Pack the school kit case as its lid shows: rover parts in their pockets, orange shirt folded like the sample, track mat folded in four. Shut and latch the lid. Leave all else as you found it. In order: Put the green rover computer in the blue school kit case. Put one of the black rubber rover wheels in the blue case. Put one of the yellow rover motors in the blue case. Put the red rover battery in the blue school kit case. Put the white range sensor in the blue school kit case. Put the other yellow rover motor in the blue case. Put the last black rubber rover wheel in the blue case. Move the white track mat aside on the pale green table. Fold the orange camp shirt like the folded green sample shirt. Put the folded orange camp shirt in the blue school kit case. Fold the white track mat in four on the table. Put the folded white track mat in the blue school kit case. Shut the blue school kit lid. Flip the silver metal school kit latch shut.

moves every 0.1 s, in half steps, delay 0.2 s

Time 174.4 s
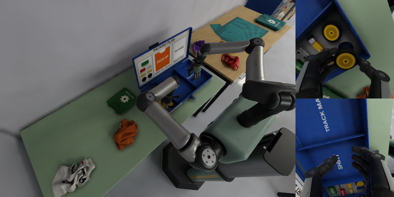C558 R604724453500600500553500415034t500473645i523525647m500525647r477525647e671628432 L544740387500600500500500400055t500539645i523475647m500467646r477475646e502637332

L501500496
L501506496
L501510496
L501510496
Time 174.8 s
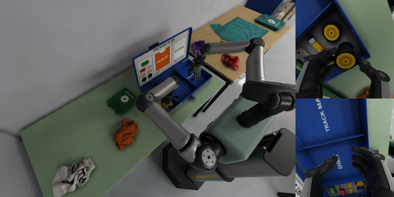C558 R605723453500600500553500415034t500473645i523525647m500525647r477525647e671628432 L544740386501600500500500400055t500539645i523475647m500467646r477475646e502638332

L501510496
L501510496
L501508496
L500508497
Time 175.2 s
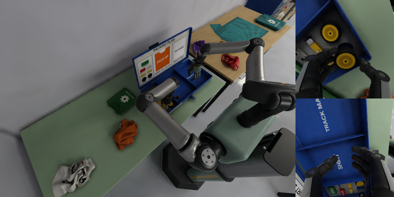C558 R604723453500600500553500415034t500473645i523525647m500525647r477525647e671628432 L544743386501600500500500400055t500539645i523475647m500467646r477475646e502639333

L500510497
L500510497
L500508497
L500508497
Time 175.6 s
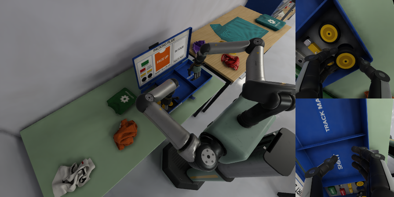C558 R604724453500600500553500415034t500473645i523525647m500525647r477525647e671628432 L544745386501600500500500400055t500539645i523475647m500467646r477475646e502641333

L500510497
L500510497
L500510497
L500510497
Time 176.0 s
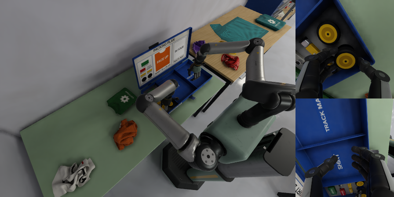C558 R605723453500600500553500415034t500473645i523525647m500525647r477525647e671628432 L544747386501600500500500400055t500539645i523475647m500467646r477475646e502642334

L501508496
hold
hold
hold
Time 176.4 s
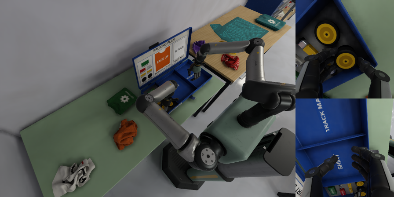C558 R604724453500600500553500415034t500473645i523525647m500525647r477525647e671628432 L544750386501600500500500400055t500539645i523475647m500467646r477475646e502644334

L500500497
L498502499
L498504499
L500506497
L500506497
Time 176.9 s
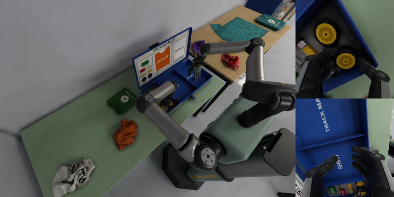C558 R604723453500600500553500415034t500473645i523525647m500525647r477525647e671628432 L544750386501600500500500400055t500539645i523475647m500467646r477475646e502644334

L501506498
L501506498
L500506497
hold
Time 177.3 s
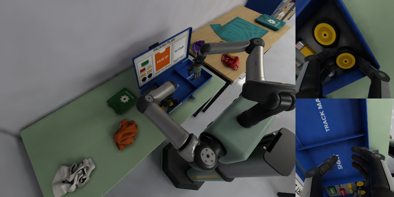C558 R604723453500600500553500415034t500473645i523525647m500525647r477525647e671628432 L544752386501600500500500400055t500539645i523475647m500467646r477475646e502646334

L500500497
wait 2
Lt500490499i500506499m500506499r500505499
Lt500497500i500502500m500502500r500502500
Lt500501500i500499500m500499500r500499500
hold
Li500499500m500499500r500499500
Lt500501500i500499500m500499500r500499500
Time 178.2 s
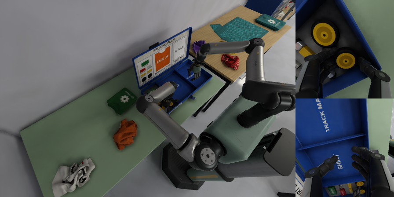C558 R604723453500600500553500415034t500473645i523525647m500525647r477525647e671628432 L544753386501600500500500400058t500541645i523474647m500465646r477474647e502646334

Lt500503500i500497500m500497500r500497500
Lt500506500i500492500m500495500r500492500
Lt500505500i500490500r500490500
Lt500502500i500490500m500498500r500490500
Lt500499500
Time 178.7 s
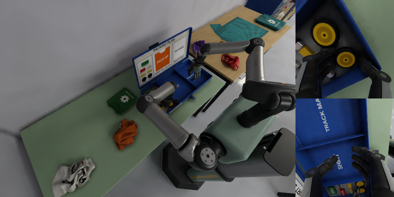C558 R604723453500600500553500415034t500473645i523525647m500525647r477525647e671628432 L544753386501600500500500400066t500545645i523467647m500461646r477467647e502646334

Lt500497500i500495500
L501496498t500497500i500495500
L501476498t500497500
L500454497t500497500i500496500e500466493
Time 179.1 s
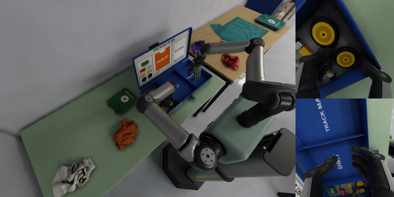C558 R604723452500600500553500415034t500473645i523525647m500525647r477525647e671628432 L544753386501600500500500400065t500544645i523462647m500461646r477461647e502646334

L500444497t500498500i500498500
L498444499i500501500
L495440504
L491434508
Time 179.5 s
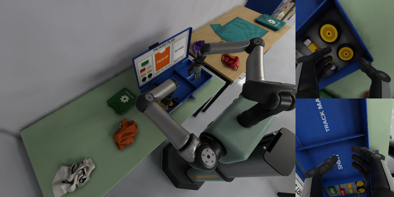C558 R605723452500600500553500415034t500473645i523525647m500525647r477525647e671628432 L543742386501600500500500400063t500542645i523459647m500461646r477461647e502638332

L490432510
L492438511e514454495
L495460506e514464498
hold
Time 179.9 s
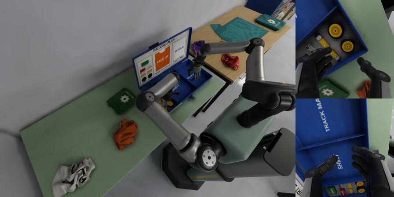C558 R604723453500600500553500415034t500473645i523525647m500525647r477525647e671628432 L541727389501600500500500400063t500542645i523460647m500461646r477461647e503629330

hold
hold
hold
hold
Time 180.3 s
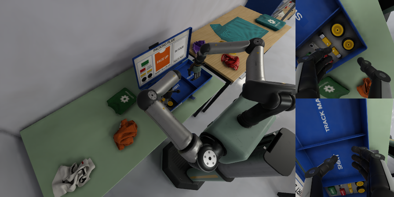C558 R604724453500600500553500415034t500473645i523525647m500525647r477525647e671628432 L541726389501600500500500400063t500542645i523460647m500461646r477461647e504628330

hold
L499500494
hold
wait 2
R491492478500514500500t500497500i500503500m500504500r500504500 L495494494500514500500t500503500i500497500m500496500r500496500
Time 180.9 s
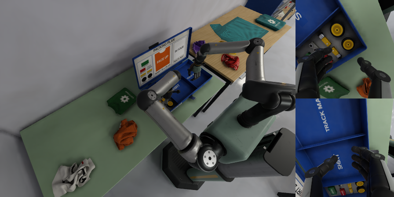C558 R604723453500600500553500415034t500473645i523525647m500525647r477525647e671628432 L541726389501600500500500400063t500542645i523460647m500461646r477461647e504628330

R482488461500528500500t500493500i500507500m500507500r500507500 L490490487500528500500t500507500i500493500m500492500r500493500
R478486453501532498500t500490500i500510500m500510500r500510500 L486490485502532501500t500510500i500490500m500490500r500490500
R478484453501534498500t500489500i500511500m500511500r500511500 L486490485502532501500t500512500i500489500m500489500r500489500
R478484453500534500500t500488500i500511500m500511500r500511500 L488490486500532500500t500512500i500489500m500489500r500488500
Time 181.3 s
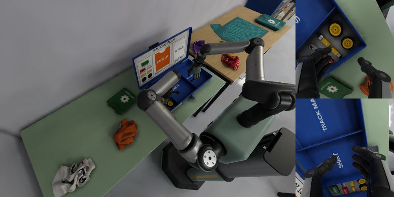C558 R602722448500600500541500409043t500469645i523529647m500530647r477529647e670628432 L540725388500600500486500401072t500545645i523456647m500456647r477456647e503626327

R479486454500534500500t500488500i500511500m500512500r500512500 L488490486500532500500t500513500i500489500m500488500r500488500e498484489
R479486454500534500500t500487500i500512500m500512500r500512500 L488490486500532500500t500512500i500489500m500488500r500489500
R478486456500532500500t500487500i500512500m500512500r500512500 L488488486500532500500t500511500i500489500m500489500r500489500
R478486456500532500500t500487500i500512500m500511500r500511500e477488497 L488490486500532500500t500508500
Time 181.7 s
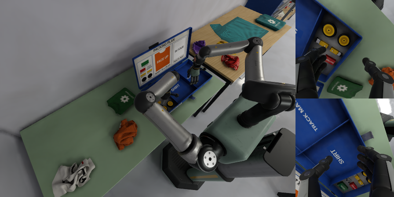C558 R597719438500600500516500401069t500456645i523543647m500543647r477543647e666626432 L537723385500600500462500407100t500559645i523442647m500442647r477441647e502623324

R478486453500534500500t500487500i500511500m500511500r500511500e475478493 L485490486500532500500t500506500
R479486454500534500500t500488500i500511500m500511500r500511500e472472491 L486490485500532500500
R479486454500534500500t500488500i500511500m500511500r500511500e473478492 L489490484500532500500t500501500
R478486453500532500500t500488499i500511499m500511499r500511499 L488490486500532500500
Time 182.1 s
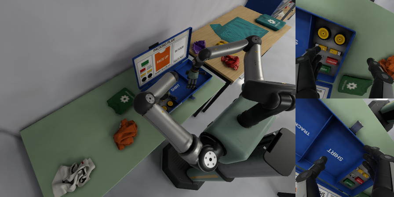C558 R592717428500600500490500400098t500442645i523557647m500557647r477557647e661622431 L534721383500600500441500419118t500569645i523433647m500433647r477432647e500620321

R478486456500532500500t500489500i500508500m500508500r500508500 L487490488500532500500
R478486456500534500500t500494501i500508500m500507500r500508500 L487490488500532500500
R479486454500534500500t500496500i500505500m500505500r500505500 L488492486500532500500
R481486456500532500500t500497500e471478488 L489490484500532500500e501486488
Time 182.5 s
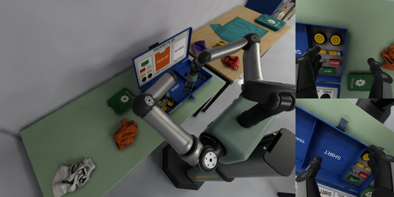C558 R587714419500600500465500406125t500428645i523571647m500570647r477570647e655620430 L531719380501600500422501437119t500569645i523433647m500433647r477432647e499618317

R479486454500534500500t500498499e468468483 L488490486500532500500
R479484454500534500500e466476485 L488490486500532500500
R479486454500532500500e467488490 L488490486500532500500
R478486456502532501500e469492491 L490490487502532501500
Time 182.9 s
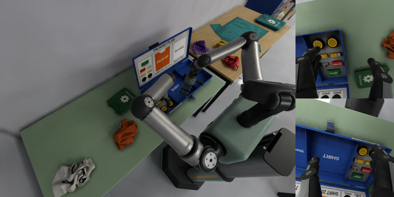C558 R582711409501600500442500418126t500425645i523574647m500574647r477574647e649614427 L528717378501600500409501458119t500569645i523433647m500433647r477432647e499615314

R480488460500532500500e470494493 L490490487502530501500
R489492474499520502500 L488490486499532502500
R497496490 L490490487499532502500
R501498498500500500500 L491490488500532500500
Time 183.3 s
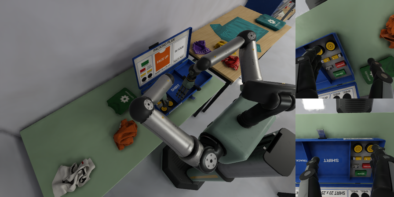C558 R578708400501600500425500434126t500425645i523574647m500574647r477574647e643613425 L525715375500600501402501481119t500569645i523433647m500433647r477432647e499613310

L490490487500532500500
L488490486500532500500
L488490486500532500500
L488490486500532500500e504488488
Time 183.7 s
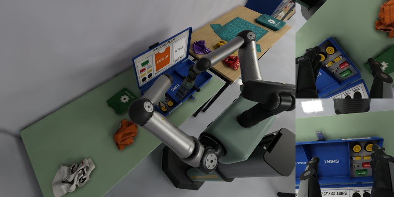C558 R578708400500600500424500435126t500425645i523574647m500574647r477574647e643613425 L523714373500600500400500503119t500569645i523433647m500433647r477432647e498612307

L490490487500530500500
L490490487500530500500
L490490490500530500500
L493494492499518502500
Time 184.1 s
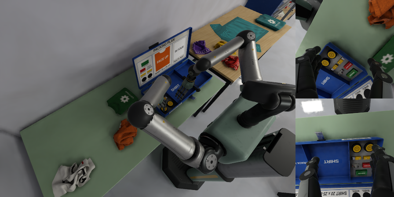C558 R578708400500600500424500434126t500425645i523574647m500574647r477574647e643613425 L520712370501600500404501527119t500569645i523433647m500433647r477432647e498609304

hold
hold
hold
hold
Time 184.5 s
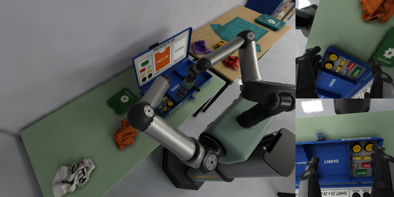C558 R578708400500600500424500434126t500425645i523574647m500574647r477574647e643613425 L518711369500600500409500541119t500569645i523433647m500433647r477432647e498608302

hold
L503498500
hold
hold
hold
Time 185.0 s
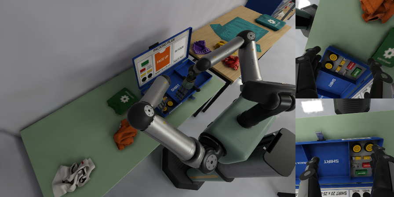C558 R578708400500600500424500434126t500425645i523574647m500574647r477574647e643613425 L519711369500600500409500541119t500569645i523433647m500433647r477432647e498608302

L498498496500514500500t500504500i500496500m500496500r500496500
L498498493500528500500t500507500i500493500m500493500r500494500
L496498492500534500500
L496496492500534500500m500498500
L495496494500532500500
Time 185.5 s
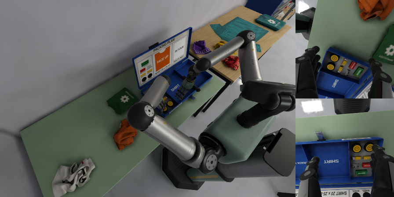C558 R578708400500600500424500434126t500425645i523574647m500574647r477574647e643613425 L518711369500600500415500553126t500575645i523427647m500427646r477427647e498608301

L493498492500532500500
L494498491500532500500
L496498492500532500500e489510494
L495496494502532501500
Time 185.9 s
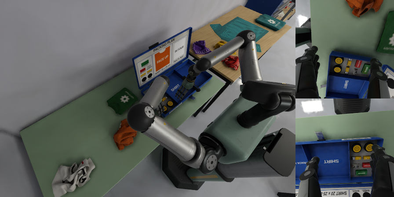C558 R578708400500600500424500434126t500425645i523574647m500574647r477574647e643613425 L516710367500600500431501572126t500576645i523426647m500426647r477426647e498607300

L495498494500532500500
L496498492500532500500
L495496494500532500500
L495496494500532500500
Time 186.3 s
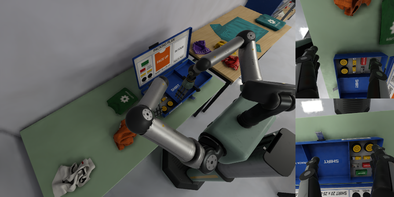C558 R577708400500600500424500434126t500425645i523574647m500574647r477574647e643613425 L515710366501600500451501587126t500576645i523426647m500426647r477426647e497608298

L495498494500532500500e495504496
L496498492500532500500e490514497
L496496492500532500500e492510497
L495496494502532501500
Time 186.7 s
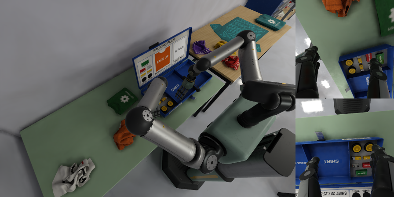C558 R578708400500600500424500434126t500425645i523574647m500574647r477574647e643613425 L514710365501600500475501597126t500576645i523426647m500426647r477426647e496609296

L495498494502532501500
L496498492499532502500
L496496492499532502500
L495496494500532500500e495506496
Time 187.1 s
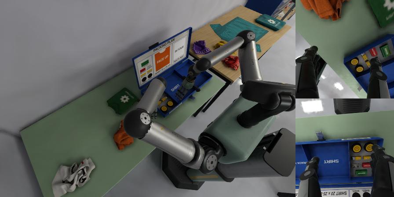C558 R578708400500600500424500434126t500425645i523574647m500574647r477574647e643613425 L512709364501600500496500600126t500576645i523426647m500426647r477426647e495609295

L495498494500532500500e488516496
L495498494500532500500
L496498492500530500500
L496496492500532500500
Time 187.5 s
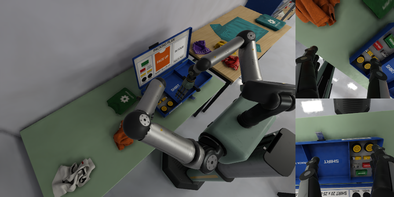C558 R578708400500600500424500434126t500425645i523574647m500574647r477574647e643613425 L511709362500600500524500597126t500576645i523426647m500426647r477426647e494610293

L496496492500532500500
L495498494500532500500
L495498494500532500500
L495498494500532500500
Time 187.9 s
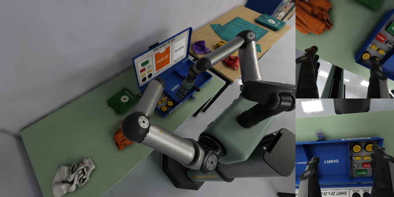C558 R578708400500600500424500434126t500425645i523574647m500574647r477574647e643613425 L510709361501600500547500588126t500576645i523426647m500426647r477426647e494609292

L496498492499532502500
L496496492499532502500
L498496493500530500500e491512496
L498498496500518500500
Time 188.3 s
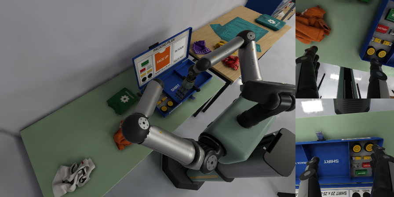C558 R577708400500600500424500434126t500425645i523574647m500574647r477574647e643613425 L508709360500600499568501574126t500576645i523426647m500426647r477426647e495608291

hold
hold
hold
hold
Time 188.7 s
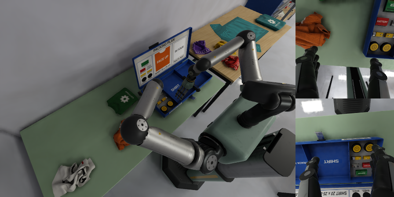C558 R577708400500600500424500434126t500425645i523574647m500574647r477574647e643613425 L507708359500600499576500566126t500576645i523426647m500426647r477426647e493610290

B501504500
B502511500
B502520501
B503528501
B505535501
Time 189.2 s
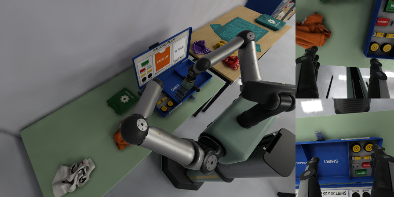C558 R576708399500600500424500434126t500425645i523574647m500574647r477574647e639613423 L505708358500600499575501566126t500576645i523426647m500426647r477426647e490610288

B506542501
B506548502
B507553502
B508558502
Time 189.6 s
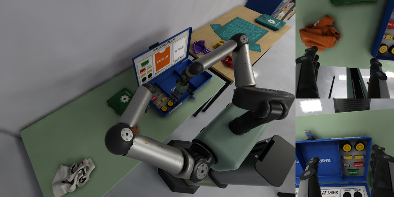C558 R560708389500600500425500434126t500425645i523574647m500574647r477574647e623613413 L490708348500600499575501566126t500576645i523426647m500426647r477426647e474610277

B509562502
B509566502
B509568502
B509569503
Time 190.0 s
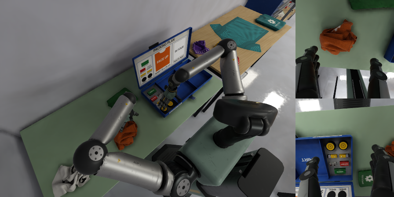C558 R538708375500600500425500434126t500425645i523574647m500574647r477574647e599613398 L468708333500600499575501566126t500576645i523426647m500426647r477426647e451610262

B509570503
B509568502
B509566502
B508564502
